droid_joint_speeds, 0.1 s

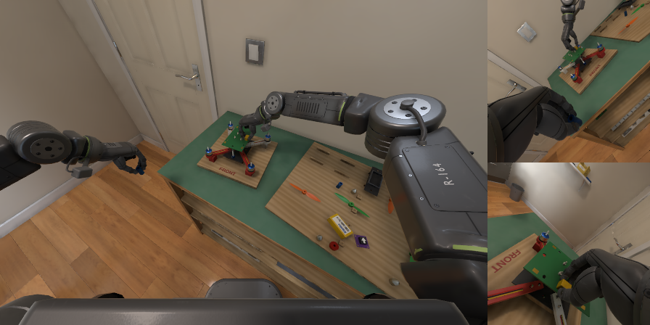R joints 96 19 -113 66 125 -35 -31, 634 -8 123, 3 6 -100, 47 88 7, 9, tips 13 25 104, 20 46 105, 5 47 105, -9 36 47, -18 35 42. L joints 122 91 -122 123 91 -53 -3, 431 322 172, 0 0 -100, -82 57 0, 4, tips 13 -30 104, 20 -50 105, 5 -43 104, -8 -36 47, -18 -35 43. Torso joints 755. Base. Head 0 50. Camera 131 2 560, 64 0 -77, 0 -100 0

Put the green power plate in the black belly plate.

[-0.05, -0.02, 0.02, -0.05, -0.01, 0.01, -0.04, 1.00, 0.000, 0.000, 0.000, 0.000, 0.000, 0.000, 0.000, 0.000, 0.000, 0.000, 0.000, 0.000, 0.000, 0.000, 0.000, 0.00, 0.00, 0.00, 0.00, 0.00, 0.00, 0.00, 1.00, 0.000, 0.000, 0.000, 0.000, 0.000, 0.000, 0.000, 0.000, 0.000, 0.000, 0.000, 0.000, 0.000, 0.000, 0.000, 0.000, 0.000, 0.000, 0.00, 0.00, 0.00]
